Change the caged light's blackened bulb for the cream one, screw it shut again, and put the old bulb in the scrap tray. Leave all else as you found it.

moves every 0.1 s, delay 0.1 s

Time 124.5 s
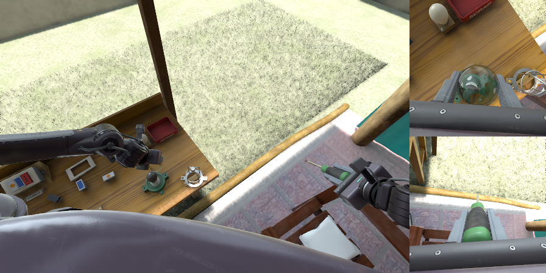C558 R593634302495577564569456558029e622552192 L450671335503593537600500491057e383570285 E511557

L515517537
L511526526
L506534513
L501537503
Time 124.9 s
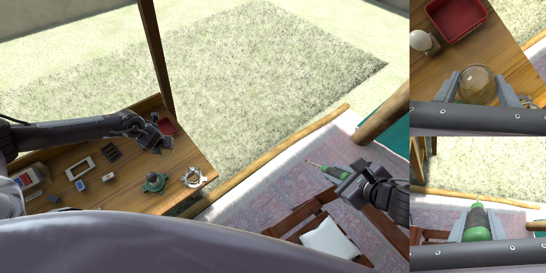C558 R593634302495577564569456558029e622552190 L457679351503593537600500491057e394578294 E511557

L498533498
L498525498
L499513498
hold
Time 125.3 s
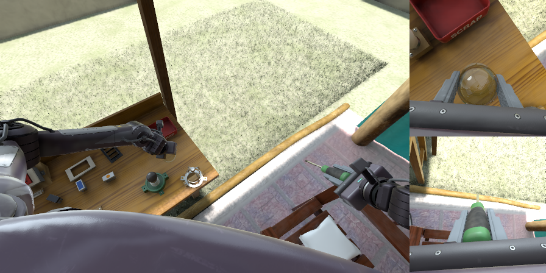C558 R593634302495577564569456558029e622552191 L457695352503593537600500491057e400585295 E511557

hold
hold
L499503498
L500507498
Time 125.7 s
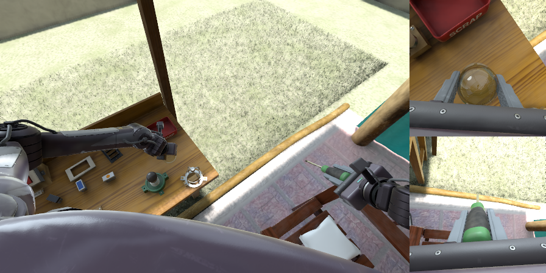C558 R593634302495577564569456558029e622552191 L457695352503593537600500491057e400585295 E511557

L500509498
L500507499
L499504500
hold
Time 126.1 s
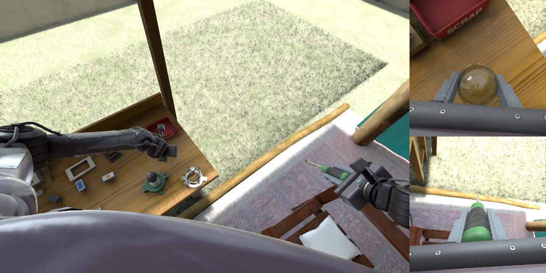C558 R593634302495577564569456558029e622552191 L457698352503593537600500491057e401587296 E511557

L499500499
hold
L499500499500500500520
hold
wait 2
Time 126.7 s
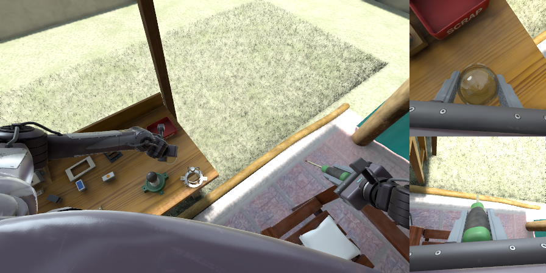C558 R593634302495577564569456558029e622552191 L457698352503593537600500491057e401587296 E511557

hold
hold
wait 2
L499488495
L499476490
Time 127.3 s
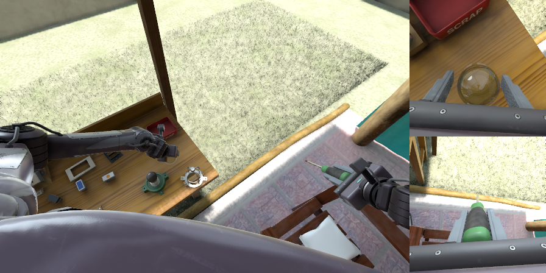C558 R593634302495577564569456558029e622552191 L457698352503593537600500491077e400586295 E511557

L498466487
L497462483500500500496
L494465479497500500500
L491473475494500500500
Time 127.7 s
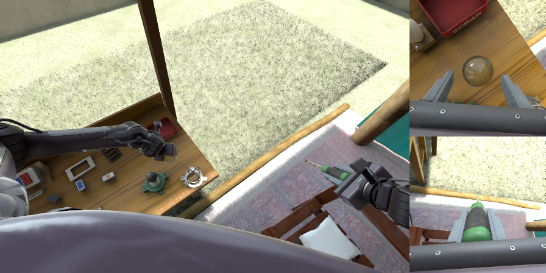C558 R593634302495577564569456558029e622552191 L457685347503593537600500491077e394580293 E511557

L486485469489500501500e490487496
L482495462484500501496e493489498
L479500460481500501496
L480504461481501502496
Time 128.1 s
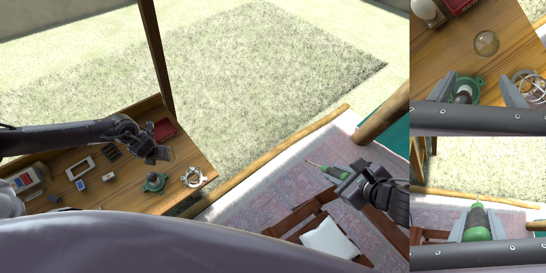C558 R593634302495577564569456558029e622552191 L451677334502597522600500491071e388574290 E511557

L484513469486500502496
L490523479491500501496
L495527489495500500496
L498525496499500500496
